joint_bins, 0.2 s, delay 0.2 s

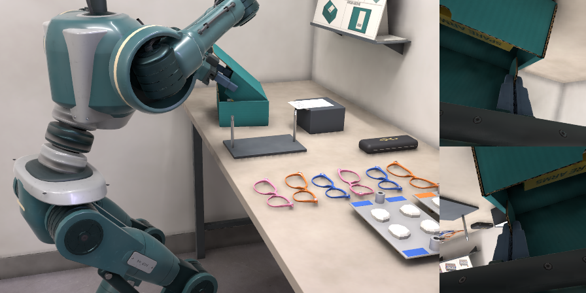R joints 113 -14 -113 96 -106 103 145, 443 34 124, 69 -46 -56, 60 79 9, 2. L joints 100 66 -107 116 59 -29 44, 548 204 123, 71 -44 -55, 47 88 -10, 2. Torso joints 254. Base. Camera -430 -1098 484, 55 75 -36, 81 -59 -1

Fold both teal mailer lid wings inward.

127 122 121 129 123 132 134 1 109 132 139 132 90 134 154 0 128 128 128 128
